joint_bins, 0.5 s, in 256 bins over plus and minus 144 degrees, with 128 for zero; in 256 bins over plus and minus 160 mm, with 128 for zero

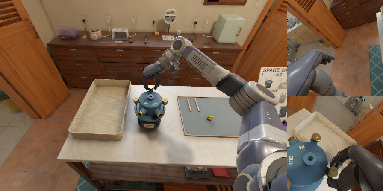R joints 35 81 -72 60 102 -77 -51, 586 -144 204, 0 0 -100, 30 95 0, 24, tips 15 23 125, 24 62 126, 6 62 126, -10 41 66, -21 40 59. L joints 95 86 -58 113 77 -91 32, 378 441 308, 0 0 -100, -94 -35 0, 96, tips 15 12 123, 21 -106 124, 4 -106 125, -13 -107 122, -28 -104 102. Torso joints 630. Base. Head -12 45. Camera 100 -3 639, 70 -15 -70, -21 -98 1

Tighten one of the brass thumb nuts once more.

128 128 128 128 128 128 128 10 130 151 120 127 118 123 127 119 122 128 128 126 129 128 126 128 128 128 128 128 128 128 255 128 128 128 128 128 128 128 128 128 128 128 128 128 128 128 128 128 128 128 128 128
